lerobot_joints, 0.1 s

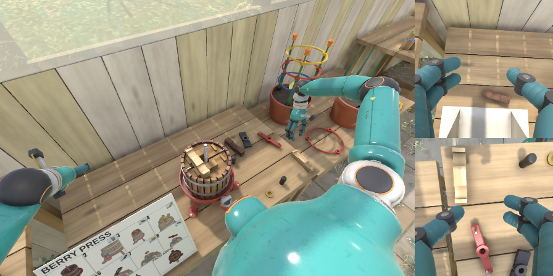R joints 93 86 -118 73 -56 79 84, 361 -536 179, -35 13 -93, 4 99 12, 48, tips 0 -33 146, 12 32 147, -12 32 147. L joints 81 98 -57 118 -102 64 -42, 517 358 413, 65 0 -76, 0 -100 0, 57, tips 0 37 145, 12 -36 146, -12 -37 147. Torso joints 477. Base. Camera 56 173 905, 56 -35 -75, -54 -84 -1
{"right_j1.pos": 93.2, "right_j2.pos": 85.9, "right_j3.pos": -117.6, "right_j4.pos": 73.3, "right_j5.pos": -56.0, "right_j6.pos": 78.6, "right_j7.pos": 83.7, "right_grip.pos": 38, "right_thumb_x.pos": 0.0, "right_thumb_y.pos": -33.3, "right_thumb_z.pos": 145.7, "right_index_x.pos": 11.5, "right_index_y.pos": 32.4, "right_index_z.pos": 146.6, "right_middle_x.pos": -11.5, "right_middle_y.pos": 32.2, "right_middle_z.pos": 146.7, "left_j1.pos": 80.8, "left_j2.pos": 97.8, "left_j3.pos": -56.9, "left_j4.pos": 118.4, "left_j5.pos": -101.6, "left_j6.pos": 64.2, "left_j7.pos": -41.5, "left_grip.pos": 45, "left_thumb_x.pos": 0.0, "left_thumb_y.pos": 37.2, "left_thumb_z.pos": 145.2, "left_index_x.pos": 11.5, "left_index_y.pos": -36.0, "left_index_z.pos": 146.4, "left_middle_x.pos": -11.5, "left_middle_y.pos": -37.0, "left_middle_z.pos": 147.0, "t1.pos": 476.8, "forward.pos": 0.0, "left.pos": 0.0, "turn_left.pos": 0.0}

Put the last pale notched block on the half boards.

{"right_j1.pos": 94.0, "right_j2.pos": 86.9, "right_j3.pos": -119.5, "right_j4.pos": 72.5, "right_j5.pos": -60.1, "right_j6.pos": 82.8, "right_j7.pos": 85.0, "right_grip.pos": 39, "right_thumb_x.pos": 0.0, "right_thumb_y.pos": -33.5, "right_thumb_z.pos": 145.7, "right_index_x.pos": 11.5, "right_index_y.pos": 32.1, "right_index_z.pos": 146.5, "right_middle_x.pos": -11.5, "right_middle_y.pos": 32.3, "right_middle_z.pos": 146.6, "left_j1.pos": 80.8, "left_j2.pos": 97.8, "left_j3.pos": -56.9, "left_j4.pos": 118.3, "left_j5.pos": -101.6, "left_j6.pos": 64.2, "left_j7.pos": -41.5, "left_grip.pos": 45, "left_thumb_x.pos": 0.0, "left_thumb_y.pos": 37.5, "left_thumb_z.pos": 145.2, "left_index_x.pos": 11.5, "left_index_y.pos": -35.9, "left_index_z.pos": 146.5, "left_middle_x.pos": -11.5, "left_middle_y.pos": -37.2, "left_middle_z.pos": 146.9, "t1.pos": 476.7, "forward.pos": 0.0, "left.pos": 0.0, "turn_left.pos": 0.0}
